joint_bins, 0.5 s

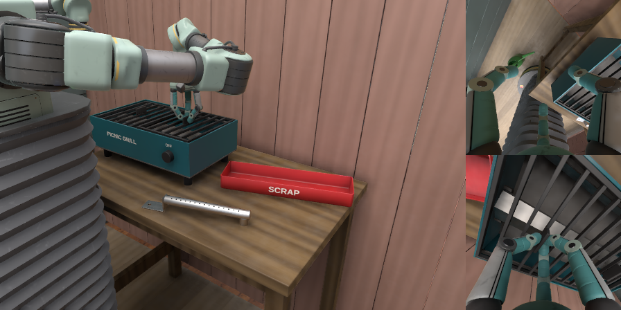R joints 79 30 -75 94 -143 124 111, 527 -143 159, 0 0 -100, 5 100 0, 0, tips 0 -12 146, 4 4 145, -6 4 145. L joints 100 46 -94 100 -120 112 -9, 508 257 228, 0 0 -100, 90 -44 0, 91, tips 0 53 147, 46 -27 147, -46 -27 147. Torso joints 326. Base. Camera -323 -770 510, 80 44 -41, 49 -87 2

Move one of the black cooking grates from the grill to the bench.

138 173 131 160 142 136 113 71 128 128 128 128 128 128 128 128 128 122 128 136 128 122 135 190 164 128 128 128 128 128 128 128 128 128 128 128 128 128
